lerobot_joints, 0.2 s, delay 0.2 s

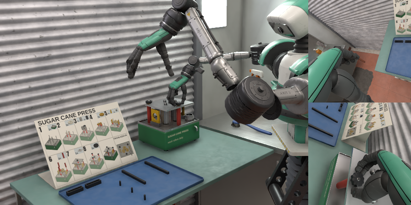R joints 58 90 -66 81 117 -54 -47, 441 -530 229, -1 -1 -100, 88 47 -1, 35, tips 13 22 125, 24 72 125, 6 70 126, -10 40 62, -21 39 56. L joints 88 41 -44 95 62 -109 38, 504 207 526, 0 0 -100, -100 0 0, 96, tips 15 12 123, 21 -106 124, 4 -106 125, -13 -107 122, -28 -104 102. Torso joints 447. Base. Camera 404 1315 739, 8 -96 -26, -100 -8 -4
{"right_j1.pos": 58.3, "right_j2.pos": 89.9, "right_j3.pos": -65.9, "right_j4.pos": 81.4, "right_j5.pos": 116.7, "right_j6.pos": -54.5, "right_j7.pos": -46.6, "right_grip.pos": 36, "right_thumb_x.pos": 12.7, "right_thumb_y.pos": 21.5, "right_thumb_z.pos": 124.7, "right_index_x.pos": 23.8, "right_index_y.pos": 71.9, "right_index_z.pos": 125.3, "right_middle_x.pos": 5.8, "right_middle_y.pos": 70.4, "right_middle_z.pos": 125.8, "right_ring_x.pos": -9.6, "right_ring_y.pos": 40.2, "right_ring_z.pos": 61.9, "right_little_x.pos": -21.2, "right_little_y.pos": 39.4, "right_little_z.pos": 55.8, "left_j1.pos": 88.4, "left_j2.pos": 40.5, "left_j3.pos": -43.5, "left_j4.pos": 95.2, "left_j5.pos": 61.8, "left_j6.pos": -109.2, "left_j7.pos": 38.1, "left_grip.pos": 100, "left_thumb_x.pos": 15.1, "left_thumb_y.pos": 12.0, "left_thumb_z.pos": 123.1, "left_index_x.pos": 21.1, "left_index_y.pos": -105.7, "left_index_z.pos": 124.2, "left_middle_x.pos": 4.0, "left_middle_y.pos": -106.2, "left_middle_z.pos": 125.3, "left_ring_x.pos": -12.5, "left_ring_y.pos": -106.9, "left_ring_z.pos": 121.5, "left_little_x.pos": -28.1, "left_little_y.pos": -104.4, "left_little_z.pos": 102.2, "t1.pos": 446.8, "forward.pos": 0.0, "left.pos": 0.0, "turn_left.pos": 0.0}

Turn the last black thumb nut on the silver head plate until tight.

{"right_j1.pos": 69.6, "right_j2.pos": 66.3, "right_j3.pos": -64.7, "right_j4.pos": 44.7, "right_j5.pos": 115.6, "right_j6.pos": -96.1, "right_j7.pos": -100.8, "right_grip.pos": 24, "right_thumb_x.pos": 14.7, "right_thumb_y.pos": 28.4, "right_thumb_z.pos": 124.7, "right_index_x.pos": 23.8, "right_index_y.pos": 66.3, "right_index_z.pos": 125.3, "right_middle_x.pos": 6.8, "right_middle_y.pos": 65.7, "right_middle_z.pos": 125.8, "right_ring_x.pos": -9.6, "right_ring_y.pos": 40.2, "right_ring_z.pos": 65.9, "right_little_x.pos": -21.1, "right_little_y.pos": 39.3, "right_little_z.pos": 59.9, "left_j1.pos": 88.1, "left_j2.pos": 40.7, "left_j3.pos": -43.5, "left_j4.pos": 95.4, "left_j5.pos": 61.8, "left_j6.pos": -109.0, "left_j7.pos": 38.1, "left_grip.pos": 100, "left_thumb_x.pos": 15.1, "left_thumb_y.pos": 12.0, "left_thumb_z.pos": 123.1, "left_index_x.pos": 21.1, "left_index_y.pos": -105.7, "left_index_z.pos": 124.2, "left_middle_x.pos": 4.0, "left_middle_y.pos": -106.2, "left_middle_z.pos": 125.3, "left_ring_x.pos": -12.5, "left_ring_y.pos": -106.9, "left_ring_z.pos": 121.5, "left_little_x.pos": -28.1, "left_little_y.pos": -104.4, "left_little_z.pos": 102.2, "t1.pos": 448.5, "forward.pos": 0.0, "left.pos": -0.2, "turn_left.pos": 0.0}
